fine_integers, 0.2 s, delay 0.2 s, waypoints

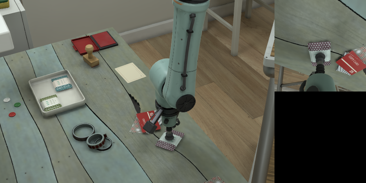R 521 -444 13, 0 0 -100, 0 -100 0, 40. Camera 1395 -155 872, -73 -31 -60, -35 93 -6
52103,-44404,1345,31416,0,23,4000

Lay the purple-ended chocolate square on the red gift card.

52188,-44399,536,31422,4,-16,4000
